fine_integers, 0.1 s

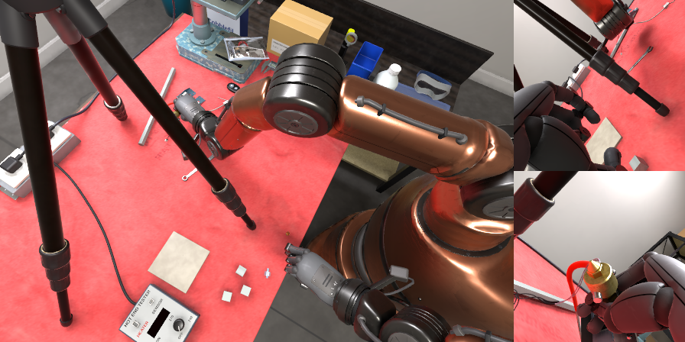R 49 -817 845, -18 -59 -79, -30 -73 62, 0, tips 12 48 99, 18 34 102, 4 27 97, -8 37 47. L 263 -357 939, -3 -24 -97, 16 96 -24, 18, tips 14 -18 90, 14 -61 92, 5 -36 62, -9 -34 55. Camera 358 -435 1466, -38 -15 -91, -49 87 6
4881,-81707,84513,24355,-4598,-972,0,1207,4789,9886,1803,3355,10210,354,2747,9662,-829,3692,4729,26335,-35693,93865,-2548,-30935,3786,1844,1426,-1770,9048,1426,-6099,9158,526,-3648,6208,-856,-3394,5547

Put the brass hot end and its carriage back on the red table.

4960,-81771,82066,24340,-4476,-1315,0,1749,7113,8189,1208,2152,9496,300,2468,9456,-824,3621,4714,26313,-35669,93876,-2552,-30935,3788,1868,1417,-1779,9047,1424,-6090,9158,528,-3645,6162,-854,-3394,5557
